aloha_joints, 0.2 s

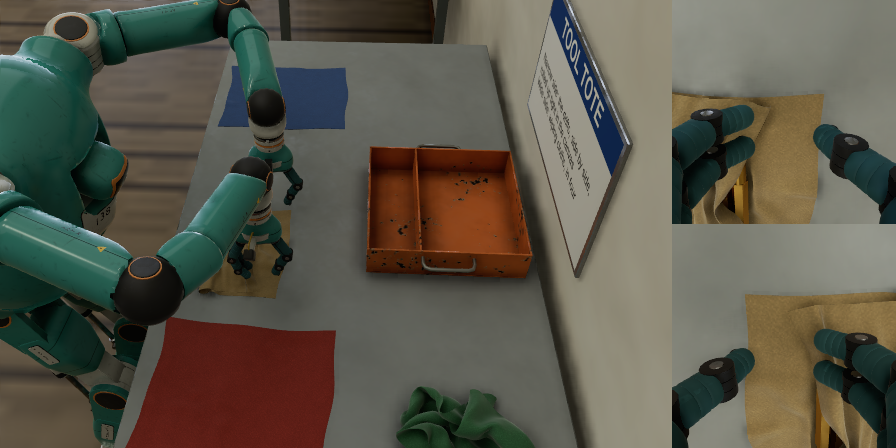R joints 97 51 -77 106 87 -83 -104, 454 -95 48, -1 0 -100, -100 0 1, 38, tips 0 -28 145, 12 27 146, -12 27 147. L joints 96 52 -77 106 -92 82 75, 459 101 50, 0 -1 -100, 100 0 0, 38, tips 0 28 145, 12 -27 146, -12 -27 147. Torso joints 441. Base. Camera 633 -927 1022, -3 70 -71, 100 4 0
[1.683, 0.914, -1.344, 1.853, -1.611, 1.439, 1.301, 0.30, 0.000, 0.028, 0.145, 0.012, -0.027, 0.146, -0.012, -0.027, 0.147, 1.686, 0.893, -1.350, 1.854, 1.527, -1.449, -1.813, 0.30, 0.000, -0.028, 0.145, 0.012, 0.027, 0.146, -0.012, 0.027, 0.147, 0.441, 0.000, 0.000, 0.000]

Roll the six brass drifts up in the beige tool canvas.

[1.689, 0.907, -1.343, 1.859, -1.610, 1.443, 1.316, 0.17, 0.000, 0.018, 0.145, 0.012, -0.017, 0.146, -0.012, -0.016, 0.147, 1.686, 0.892, -1.350, 1.849, 1.528, -1.450, -1.817, 0.23, 0.000, -0.023, 0.145, 0.012, 0.022, 0.146, -0.012, 0.022, 0.147, 0.441, 0.000, 0.000, 0.000]
